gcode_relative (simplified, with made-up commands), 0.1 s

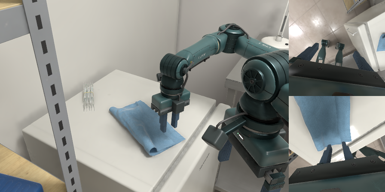R 419 -362 72, 1 0 -100, -95 -32 -1, 32. L 416 -5 233, 0 0 -100, 0 -100 0, 110. Camera 661 261 614, -21 -81 -54, -97 25 0

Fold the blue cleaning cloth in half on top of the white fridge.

T1 G91 G1 X0.3 Y-3.5 Z-2.5 A-0.2 B0.1 C-0.3 S32.5
T2 G91 G1 X0.0 Y-0.1 Z0.0
